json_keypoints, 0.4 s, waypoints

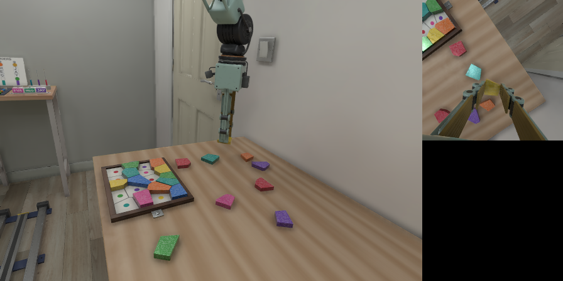R 902 370 82, 1 0 -100, 69 73 1, 45. Camera 470 -276 356, 47 81 -37, 88 -48 7
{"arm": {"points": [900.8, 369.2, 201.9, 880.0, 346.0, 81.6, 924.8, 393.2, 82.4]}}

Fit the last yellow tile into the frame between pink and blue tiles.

{"arm": {"points": [780.0, 292.9, 206.5, 752.6, 278.5, 86.5, 807.7, 307.4, 86.5]}}
